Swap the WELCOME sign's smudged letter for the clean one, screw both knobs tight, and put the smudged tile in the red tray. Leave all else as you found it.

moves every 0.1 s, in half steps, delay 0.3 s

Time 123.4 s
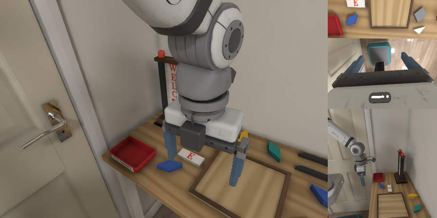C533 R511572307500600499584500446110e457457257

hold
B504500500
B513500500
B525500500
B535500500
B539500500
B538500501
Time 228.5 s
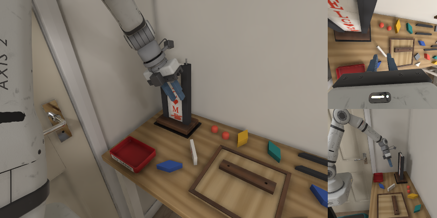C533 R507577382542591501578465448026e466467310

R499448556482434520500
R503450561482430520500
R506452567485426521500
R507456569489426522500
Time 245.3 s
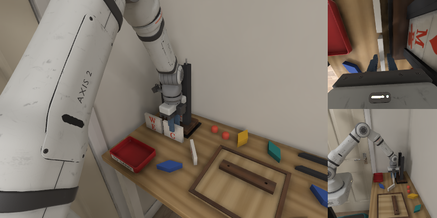C533 R502616394501600500563499578026e481489334

R479438532518500486500
R487462521511500491500
R496484510
R497494503501500497500
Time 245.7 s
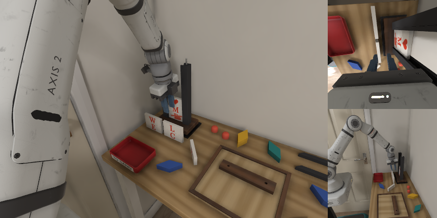C533 R498596401511599513562483577026e473478325

R500500500
hold
hold
R508500510
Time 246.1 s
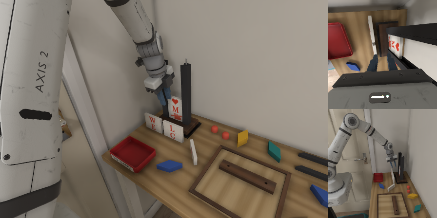C533 R496591404515597518561477576026e470476322

R518500523
R535500544502500499500
R550502558
R550506558
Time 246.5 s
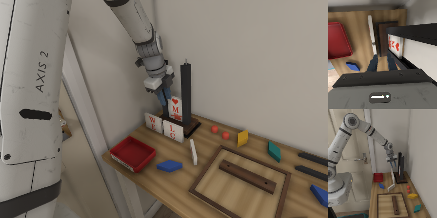C533 R496591404515597518561476576026e470476323

R539514547
R525526529
R515538515
R507540508
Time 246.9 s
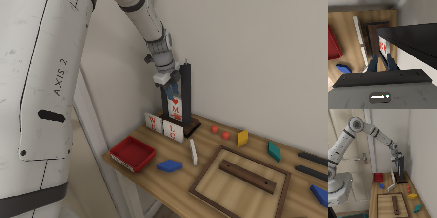C533 R505592414516597518561476576026e475483329

R503530507
R502516504
R501506502
hold
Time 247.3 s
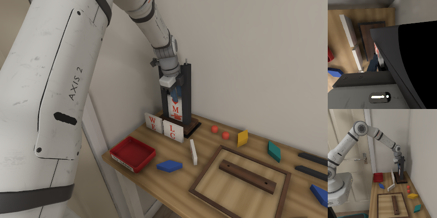C533 R508599419516597518561476576026e478489335

R499500498500500500497
hold
hold
R501498502502500499497
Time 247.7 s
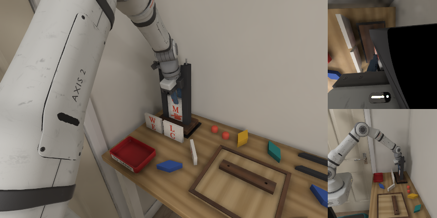C533 R508601420516597519561476576026e478490336

hold
R502498504502500499497
hold
R504498505500500500497
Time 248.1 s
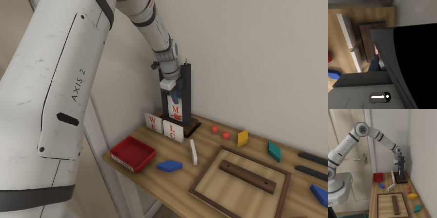C533 R508601419516597518561476576021e478490336

hold
R504498505502500499497
hold
R504498505504500498497
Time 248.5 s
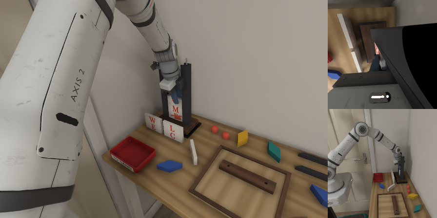C533 R508601419516597518561476576017e478490336

hold
hold
R504492505
R504482505
R504460505
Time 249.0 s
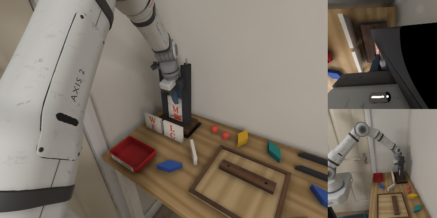C533 R508601419515597518561476576015e478490336

R504440505
R504430505
R504434505500500500500
R502454504495500504500
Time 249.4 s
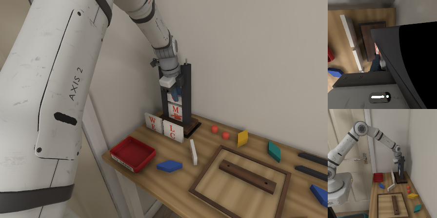C533 R508596419515597518561477576015e478488334

R502476504489500509500
R501492502482500514500
R501498502477500518500
R500498500481500517497
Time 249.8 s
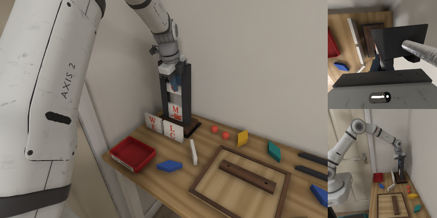C533 R508586419513598516561479576015e477485331

R502498499489500511500
R503498501496500506497
hold
hold
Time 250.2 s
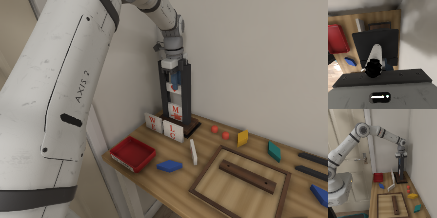C533 R507585418502600501563497578012e480491336

hold
hold
R500488500
R498476496
R498450496
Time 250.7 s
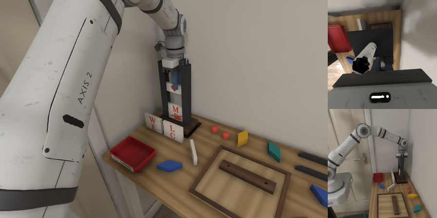C533 R507585418500600499563501578011e481492337

R499430498
R500412500
R501406502
R501402502
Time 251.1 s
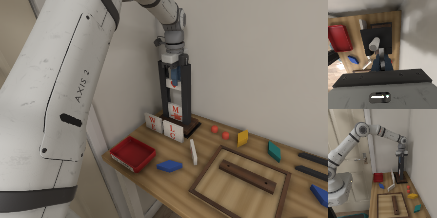C533 R507581418500600500563500578011e480490335

R500404500
R496416495
R491434489
R474462469
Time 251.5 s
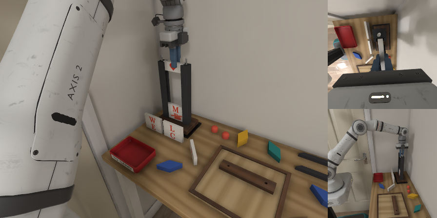C533 R508562418500600500563500578011e479486332

R457490453
R444530447
R441564455
R444594469
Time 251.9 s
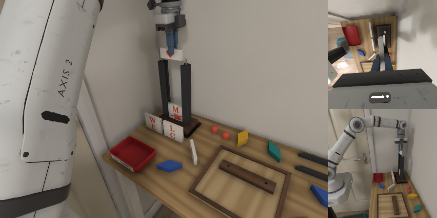C533 R504549414500600500563500578011e477482328

R449604480
R452608487
R453610491
R453612491
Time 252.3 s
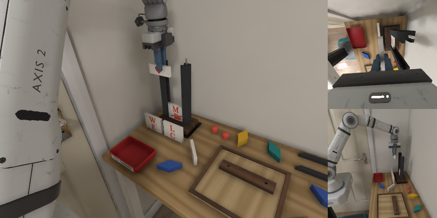C533 R493562406500600500563500578011e471475320

R456610492
R458610491
R460612493
R465614493
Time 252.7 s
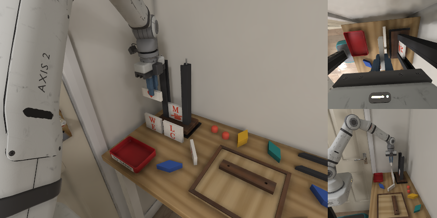C533 R484582404500600500563500578011e469478325

R472612494
R484602498
R493586499
R498560501
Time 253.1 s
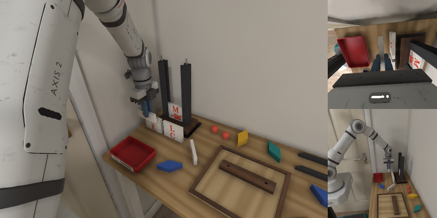C533 R476608402500600499563500578011e467485334

R500538500
R499524498
R499518498
R500512500
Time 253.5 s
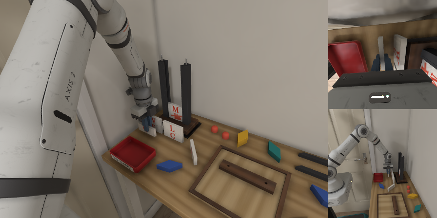C533 R474623402500600499563501578011e467494342

hold
hold
R500500500499500498515
hold
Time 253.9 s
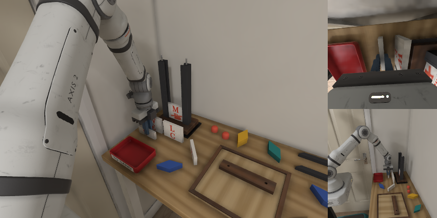C533 R474627402500600500563500578011e467496343

hold
hold
R502492499
R500478500
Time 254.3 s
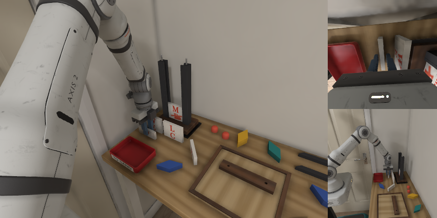C533 R474627402500600499563500578023e467497344

R505454496502500499500
R511430489505500496500
R529420486511500491500
R548424485516500487500
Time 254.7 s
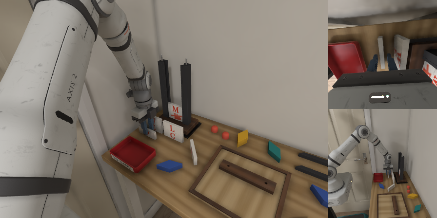C533 R474626402501600499563500578026e467496343

R569436495518500486500
R585442513517500484500
R578454522515500485500
R556468520511500489500
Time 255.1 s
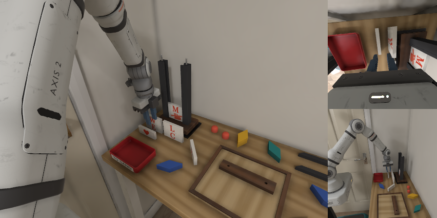C533 R481610399507599508562489578026e467485333

R531482511
R513492505
hold
R500500500
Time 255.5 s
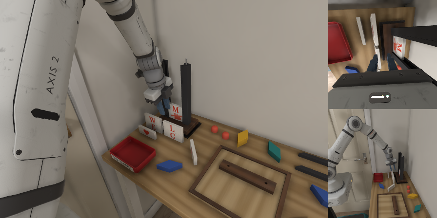C533 R495601403515597518561477576026e471480327

R500500500502500499500
hold
hold
hold
R508500510
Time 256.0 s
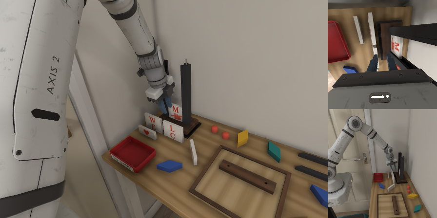C533 R496601404515597518561476576026e471480327

R518500523
R535500542
R547500556
R549506556
R539514547502500499500
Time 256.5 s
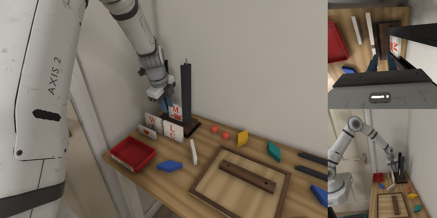C533 R497601406515597518561476576026e472481328

R525528529
R513538516
R507538508
R505530507
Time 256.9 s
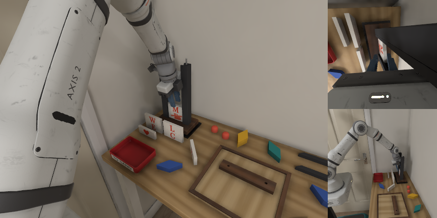C533 R506602416515597518561476576026e477488335

R503518503
hold
hold
R497498499500500500497
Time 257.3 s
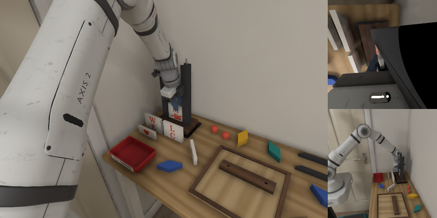C533 R508609419516597519561476576026e479494339

hold
hold
R500498500500500500497
R500498500500500500497
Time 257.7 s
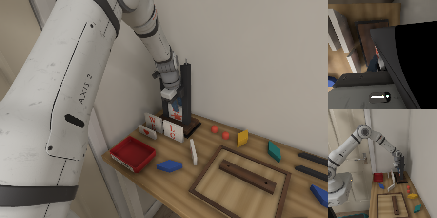C533 R508610419516597519561475576026e479494339

R500498500500500500497
R503500501500500500497
R503498501500500500497
hold
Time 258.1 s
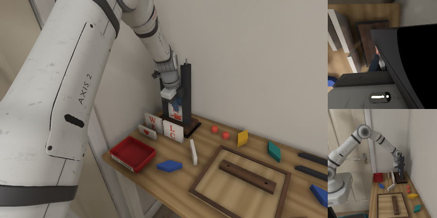C533 R508610419516597519561476576019e479494339

R503498503502500499497
hold
R503498503501500497497
hold
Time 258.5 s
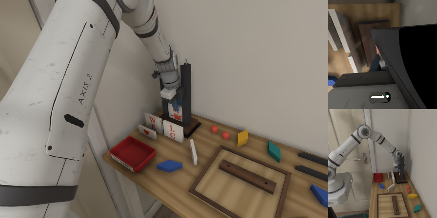C533 R508610419515597518561476576017e479494339

hold
R504492505502500499500
R504484505
R504466505
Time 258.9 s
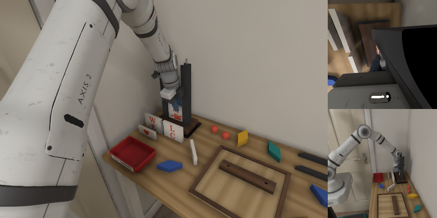C533 R508610419516597518561476576015e479494339

R504450505
R504436505
R504430505
R504426505
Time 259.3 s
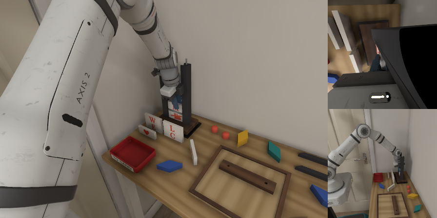C533 R508606419515597518561477576015e479493338

R504428505
R504440505502500499500
R502456504499500503500
R502474504492500507500
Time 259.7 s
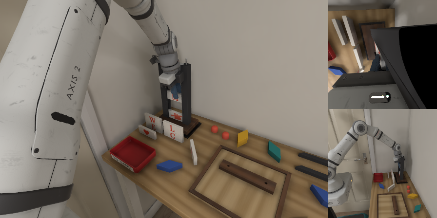C533 R508593419515597518561477576015e477487333

R501486502486500512500
R501496502483500516500
R500498500481500517497
R500498500484500513500
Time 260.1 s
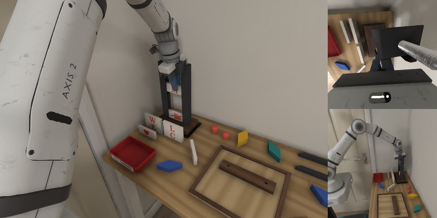C533 R508586419511598513562483577014e477485331

R500500500490500508500
R503500501495500504497
hold
hold
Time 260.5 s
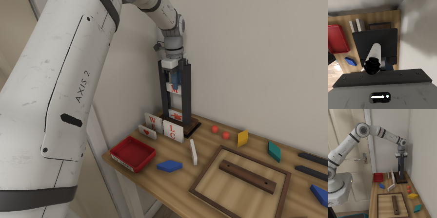C533 R507585418502600501563498578012e480491336

R501500502502500499500
hold
hold
R499490498
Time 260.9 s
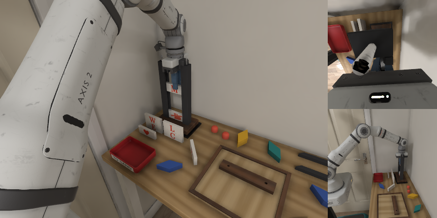C533 R507585418500600499563501578011e481492337

R498476496
R498452496
R499432498
R500414500
